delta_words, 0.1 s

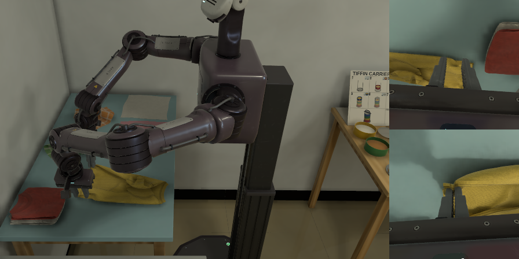R -373 942 1090, -1 100 -7, 100 0 -9, 2. L -344 872 856, 1 97 26, -100 0 4, 24. Base. Camera 1868, 2 57 82, 100 -4 0

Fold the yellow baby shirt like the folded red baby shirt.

R left 2 down 1 near 14 tipaway 6 ccw 2 tipright 1 close 2 L right 0 B500500500
